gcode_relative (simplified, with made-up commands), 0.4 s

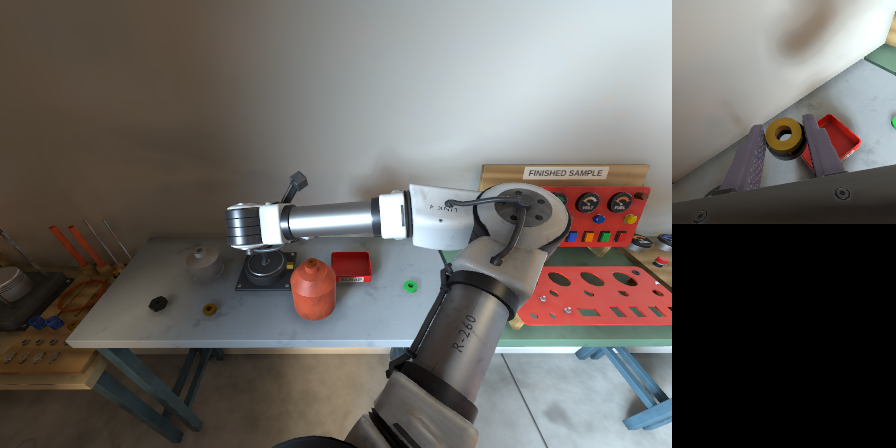R 751 -66 1096, 68 -54 -50, -62 -78 1, 36. Base. Camera 254 -17 1472, 76 -15 -63, -20 -98 0

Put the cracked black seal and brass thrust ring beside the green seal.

G91 G1 X-37.2 Y-70.5 Z-50.8 A0.2 B-0.1 C-8.0 S24.8
